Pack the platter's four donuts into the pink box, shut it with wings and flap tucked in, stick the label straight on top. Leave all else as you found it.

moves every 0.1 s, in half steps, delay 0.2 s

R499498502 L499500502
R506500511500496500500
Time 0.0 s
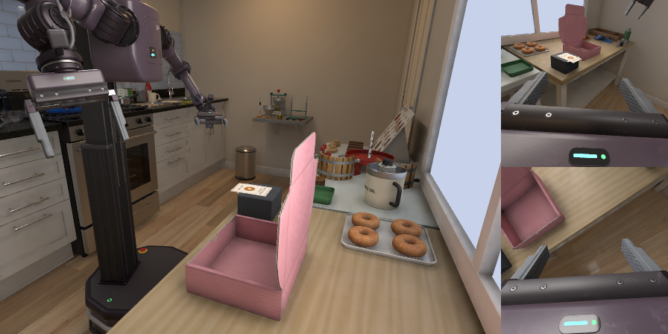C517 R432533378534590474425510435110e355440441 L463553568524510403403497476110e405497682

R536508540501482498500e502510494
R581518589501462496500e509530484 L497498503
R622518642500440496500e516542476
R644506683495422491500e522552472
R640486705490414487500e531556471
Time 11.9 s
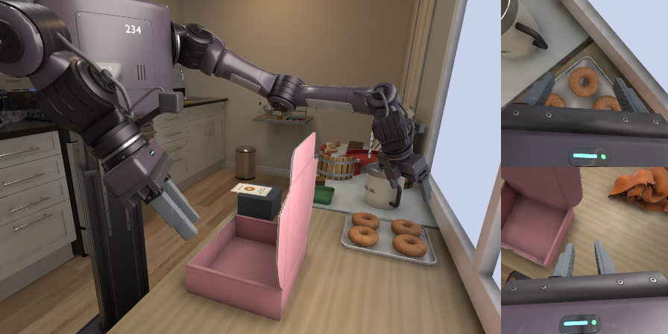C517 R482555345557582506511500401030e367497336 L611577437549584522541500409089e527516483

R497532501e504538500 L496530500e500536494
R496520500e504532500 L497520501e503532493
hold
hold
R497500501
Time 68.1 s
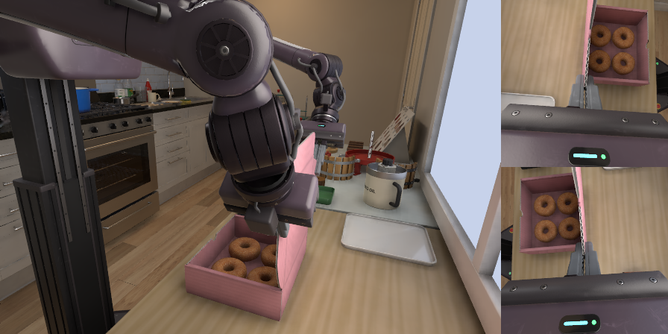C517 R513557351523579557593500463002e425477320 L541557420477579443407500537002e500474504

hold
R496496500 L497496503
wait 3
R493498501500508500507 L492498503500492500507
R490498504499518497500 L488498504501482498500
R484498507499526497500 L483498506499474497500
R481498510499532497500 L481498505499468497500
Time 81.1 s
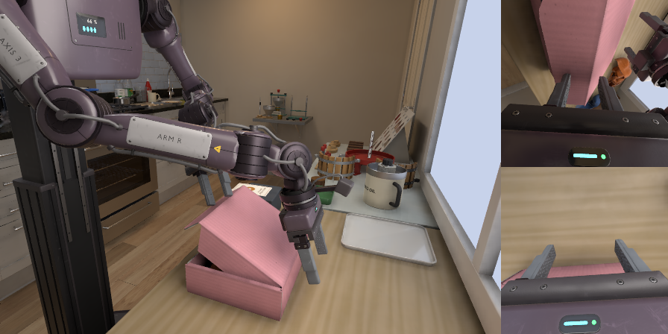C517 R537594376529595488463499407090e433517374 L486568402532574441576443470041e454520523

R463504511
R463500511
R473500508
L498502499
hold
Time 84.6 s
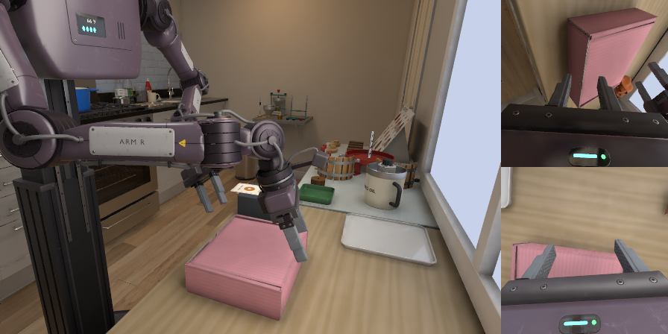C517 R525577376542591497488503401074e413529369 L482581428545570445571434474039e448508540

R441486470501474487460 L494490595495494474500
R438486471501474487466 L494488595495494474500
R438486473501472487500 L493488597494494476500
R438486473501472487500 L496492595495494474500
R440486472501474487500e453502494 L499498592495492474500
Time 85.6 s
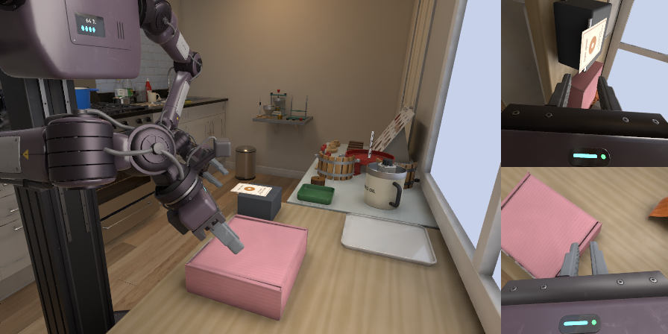C517 R494569360558578523538500407016e382533361 L484584476576537446537408487039e440495551

R494498498500498500500 L501504503
R498500499
hold
hold
hold
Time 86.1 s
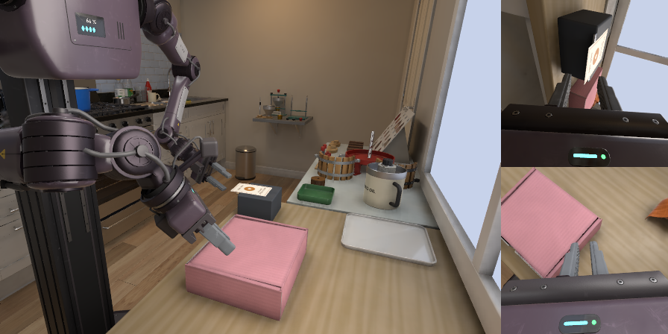C517 R493569360558578525539500408016e381532360 L484585476576536447535407488039e440496550

L498500499
L499500497
L499500497
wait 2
L510498496
L525498491
L532498489
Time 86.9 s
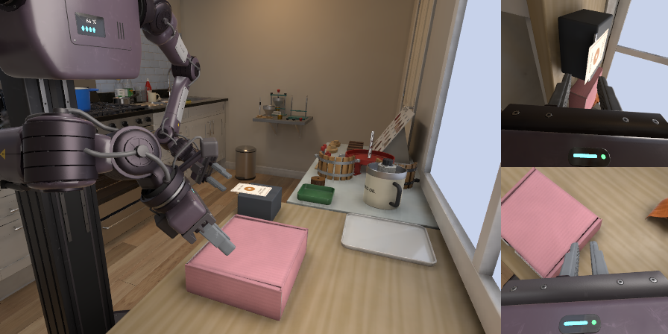C517 R493569360558578525539500408016e381532360 L487586476576536447535407488039e440497550

L533498487
L529498488
L521498491
L510498496
L503498499
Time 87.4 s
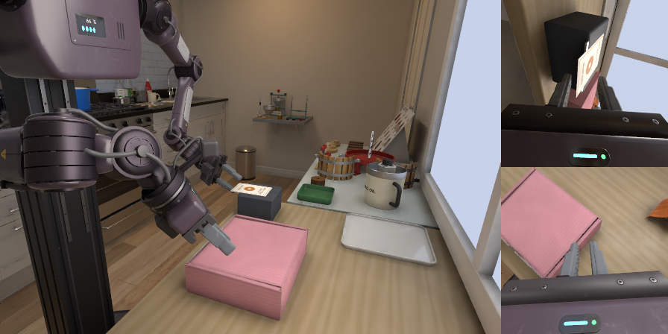C517 R493569360558578525539500408016e381532360 L494585473576536447535407488039e442497549

hold
L498498499501502498461
hold
L497500501500500500500
hold
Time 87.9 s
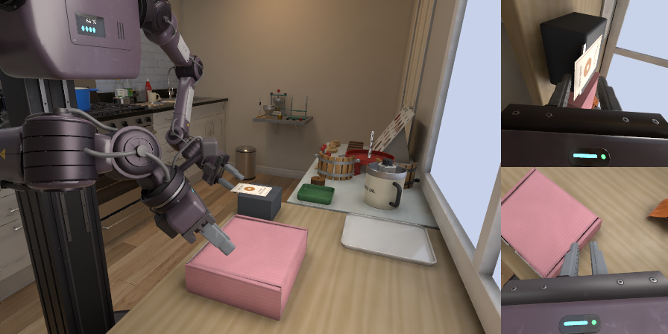C517 R493569360558578525539500408016e381532360 L495585473576536446535407487039e443497549

hold
hold
hold
hold
hold
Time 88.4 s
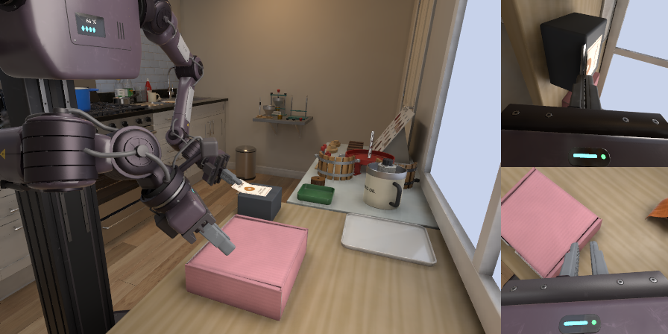C517 R493569360558578525539500408016e381532360 L495585473576536446535407487000e443497549

hold
L494478500
L491454501
L486436503501500503500
L486426497501500503500
L491440464502502505500
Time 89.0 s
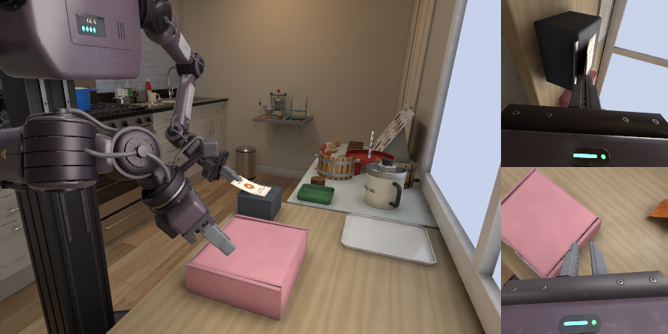C517 R493569360558578525539500408016e381532360 L494579473576537446535407487000e445490552

L500460431502502505500
L505480412
L506496405501500503500
L507502403500500504500
L507502403500502504500
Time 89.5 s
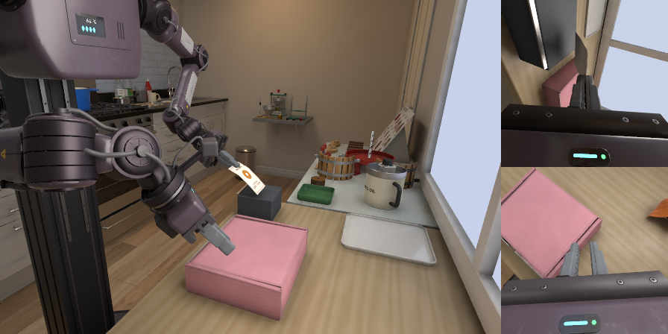C517 R493569360558578525539500408016e381532360 L494568455574541447539409485000e446493550

L507504403501502503500e495570453
L507504403503502503500
L507502403502502505500
L506502405
L506502405501500503500
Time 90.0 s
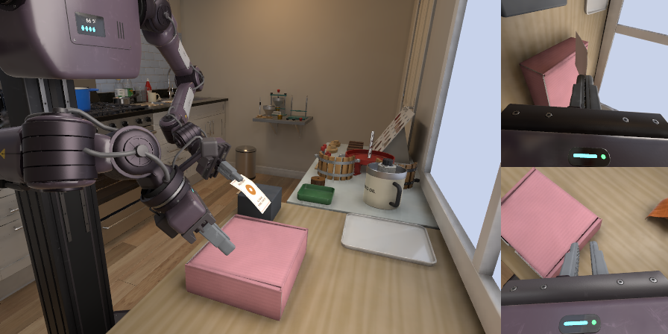C517 R493569360558578524539500408016e381532360 L497569431572544447542411483000e444513536

L506504405500500504500
L507502408500502504500
L507502414501502503500
L504502432501500503500
L501500455501500503500
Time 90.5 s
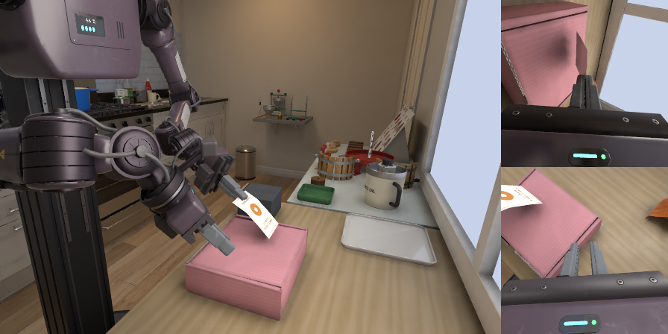C517 R493569359558578525539500408016e381532360 L500571402570547446545413482000e443527515

L499500480
L500498496
hold
hold
hold
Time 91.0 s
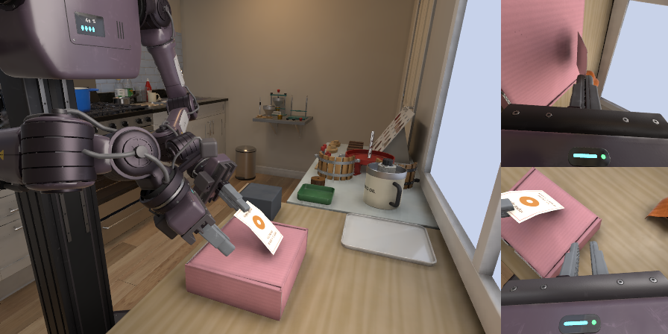C517 R493569359558578525539500408016e381532360 L500571395569549447546413481000e443530508

hold
L499500504
L500500506
hold
hold
hold
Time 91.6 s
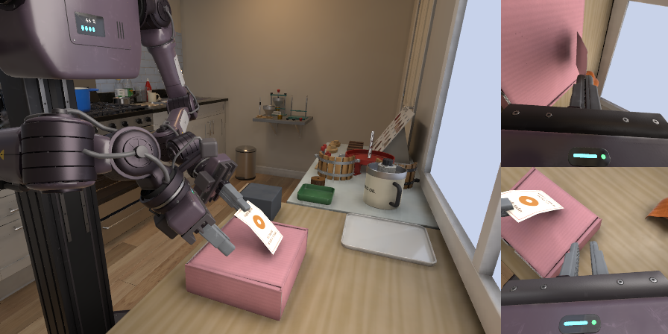C517 R493569359558578525539500408016e381532360 L501571396569548447546413482000e444530509

L497512501
R500500504 L496526500500502500500
R511504520499498504500 L490528504
R526510538497494507500 L486526507
R541518560494492510500e556504510 L485528509
R549524571492492514500e568500512 L486528507
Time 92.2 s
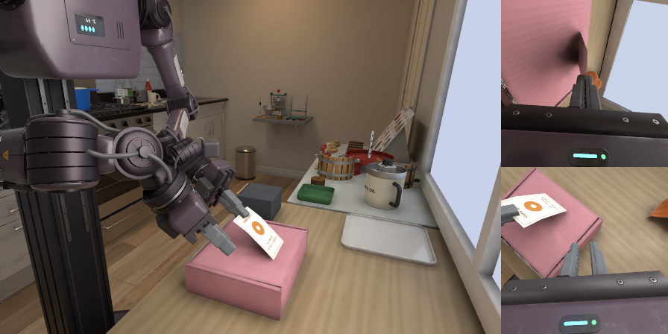C517 R496571364555580525541500409016e385532360 L499577396569549446546413481000e442530509

R553524577491490516500e578490495 L488528508
R552526575491490516500e579484495 L489528506
R544530567494492515500e572484503 L492526503
R536532562496494511500e562482497 L493520501
R523540544e539484488 L495512502
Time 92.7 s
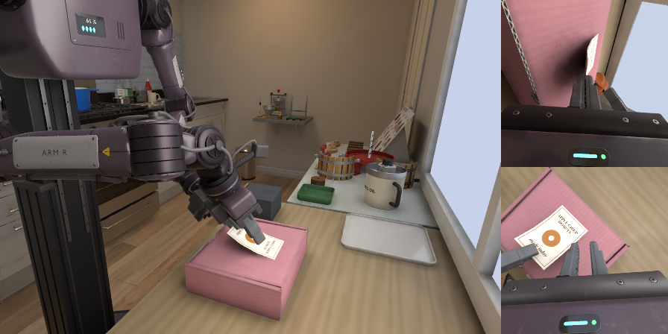C517 R509578382542588523549500413016e404530362 L496584398569549446546413481000e440531508

R513544527e522488483 L497502501500500500515
R503538514500500500500e512492486
R499526504e507496494
R497514501
hold
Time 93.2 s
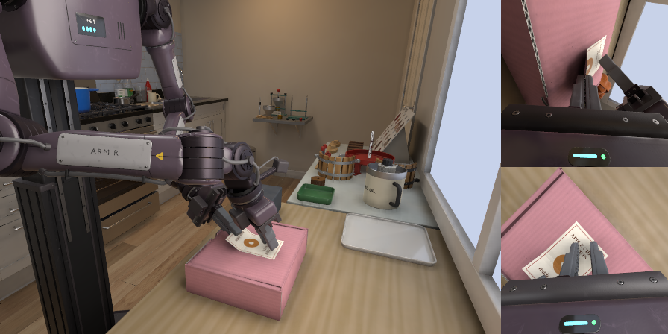C517 R514589391538590522550500414016e410527359 L496587398569549446546413481010e440531508

hold
hold
hold
hold
hold
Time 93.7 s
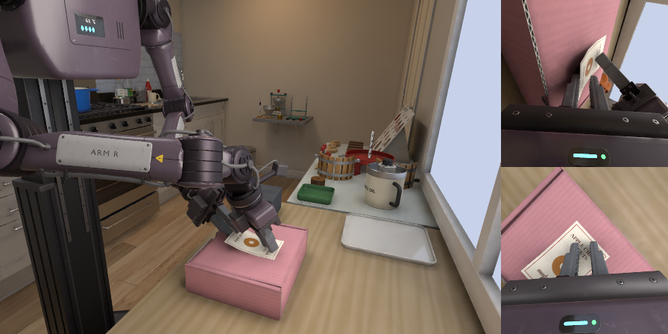C517 R514589391538590522550500414016e410527359 L496586398569549446546413481015e440531508

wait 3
L485488509
L472478521500500500540
L468476530500500500540
L472474538502500501540e500484539
L479468552503498503540
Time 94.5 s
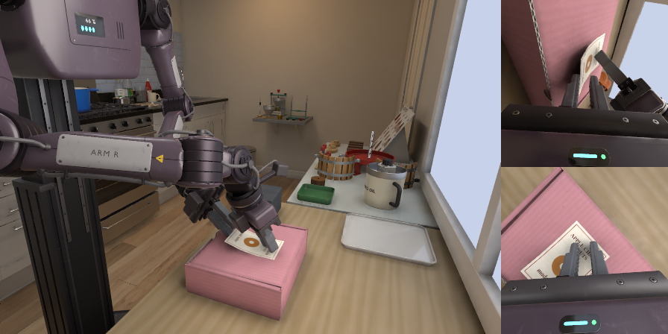C517 R514589391538590522550500414016e410527359 L492583401569549446546413481015e438529512

R496504500 L486466568504498506528
R488496504 L491462581504496506500
R477486510 L493458586505496509500
R461484517 L492456589505496509500
R451496519 L492458589506496507500
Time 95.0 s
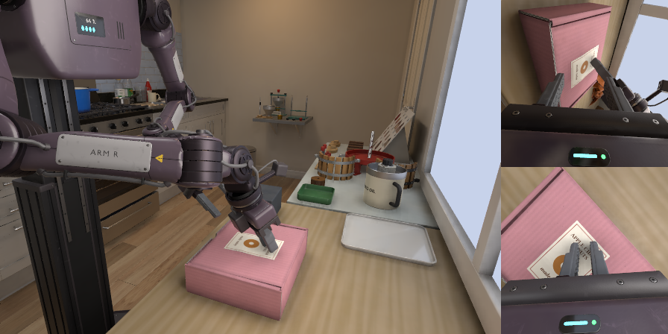C517 R512589391538590522550500414016e408528359 L487574419567554449551417479060e440519530

R465510512 L493460588508496507500
R485516505 L496462580505496509500
R488502504 L497470561504496506500
R478486506e481506505 L498478542503498503500
R462488513e467510506 L498488521502498501500
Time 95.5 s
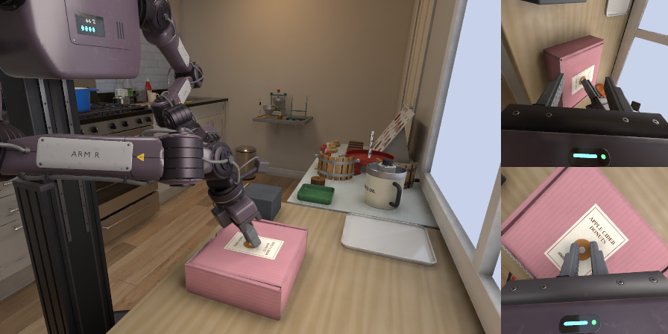C517 R504589395538590522550500414016e402529358 L486563444564562455559423477060e445498548

R454498518
R465510512
R485518505
R496514500
hold
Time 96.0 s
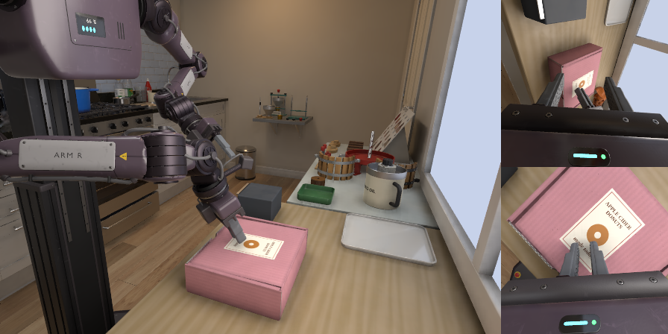C517 R496589398538590522550500414016e395531357 L485561446564563456559423476060e446494549

R498506499
hold
R498502499
R496482500
R493456497501502498540
R480440475502508494540e472502500
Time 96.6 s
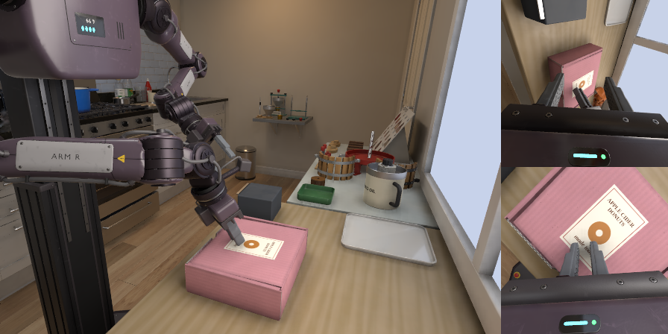C517 R496588398538590522550500414016e394531357 L486561446564563456560423476060e446495549

R462436450504512491540e447500492
R453438436504516489540e432494481
R452444431505520487533e428488475
R455448430505520487500e428484475
R457452435504518489500e433482479
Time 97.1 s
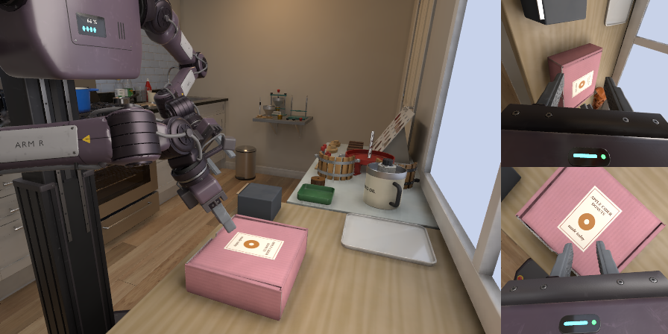C517 R487572385548585520539499408056e379530353 L485561446564563456559423476060e446494549

R466460450504514491500e448482485
R477472467503508493500
R488486482501504496500
hold
hold
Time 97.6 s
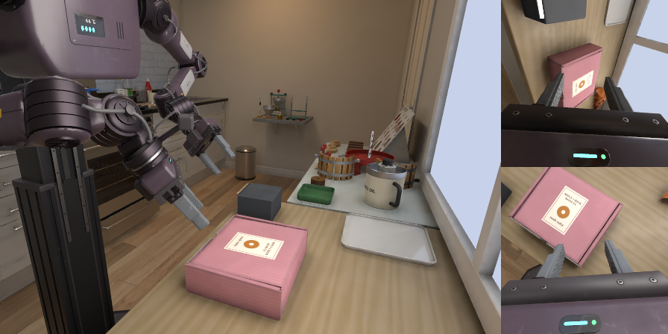C517 R479563373557581517529500404060e366526349 L486561446564563456559423476060e446494549

R497500501
hold
hold
hold
hold
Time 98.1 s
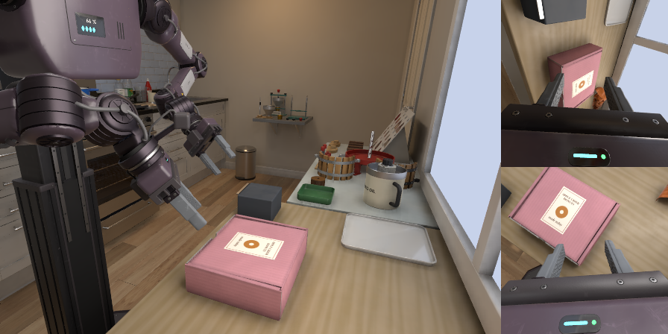C517 R479562373557581517528500404060e366526349 L486561446564563456559423476060e446494549

hold
hold
hold
hold
hold
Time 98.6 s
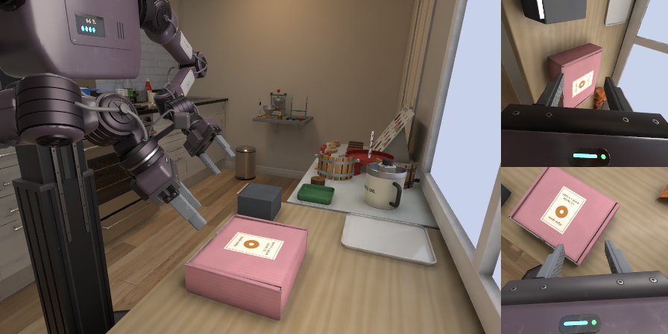C517 R479563373557581517528500404060e366526349 L486561446564563456559423476060e446494549

done
